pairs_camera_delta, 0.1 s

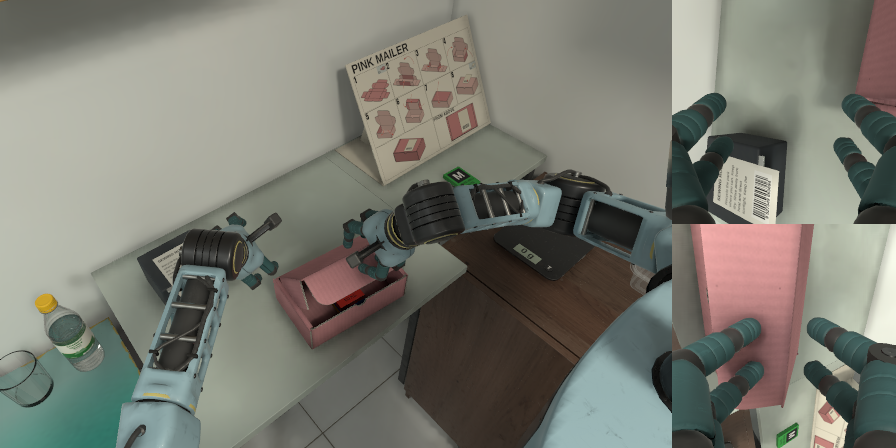R 49 44 807, -34 26 90, -53 -85 4, 31, tips 19 -24 131, 19 24 131, -19 23 131, -19 -24 131. L -157 48 855, 3 3 100, 60 80 -4, 81, tips 19 48 131, 19 -48 131, -19 -48 131, -19 48 131. Base. Camera 1639, -1 -69 -72

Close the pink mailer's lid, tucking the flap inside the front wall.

R: position x=+1 y=+0 z=+1 rotation rx=-0.1 ry=-0.1 rz=+0.0 grip=+1 thumb thumb_x=+0 thumb_y=+0 thumb_z=+0 index index_x=+0 index_y=+0 index_z=+0 middle middle_x=+0 middle_y=-1 middle_z=+0 ring ring_x=+0 ring_y=-2 ring_z=+0 | L: position x=+40 y=-39 z=+56 rotation rx=-6.1 ry=-0.3 rz=+7.4 index index_x=+0 index_y=+0 index_z=+0 middle middle_x=+0 middle_y=-1 middle_z=+0 ring ring_x=+0 ring_y=+1 ring_z=+0 | base forward=+0 left=+0 turn_left=+0.0
